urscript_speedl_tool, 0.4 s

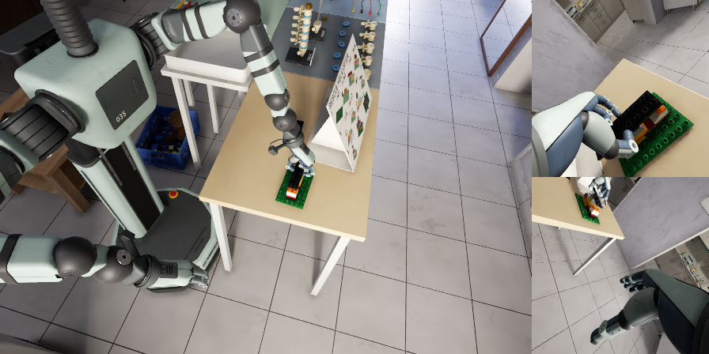R -175 756 231, 0 100 0, 99 0 17, 81, tips 13 -10 103, 18 89 104, 3 90 105, -11 90 102. L 129 830 600, -17 98 -8, -93 -13 33, 17, tips 14 -18 91, 14 -58 91, 5 -38 53, -8 -35 47. Base. Camera 908, 2 82 57, 100 -3 0

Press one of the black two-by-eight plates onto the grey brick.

speedl(in_tool([0.000, 0.000, 0.000, 0.00, 0.00, 0.00]), a=5) # right
rq_move(0) # right
set_thumb([0.000, 0.000, 0.000]) # right
set_index([0.000, 0.000, 0.000]) # right
set_middle([0.000, 0.000, 0.000]) # right
set_ring([0.000, 0.000, 0.000]) # right
speedl(in_tool([0.000, -0.001, 0.008, 0.00, 0.00, 0.00]), a=5) # left
rq_move(250) # left
set_thumb([0.003, -0.002, -0.004]) # left
set_index([0.000, -0.003, 0.002]) # left
set_middle([0.000, 0.000, 0.000]) # left
set_ring([0.000, -0.002, 0.000]) # left
set_base([0.000, 0.000, 0.000])
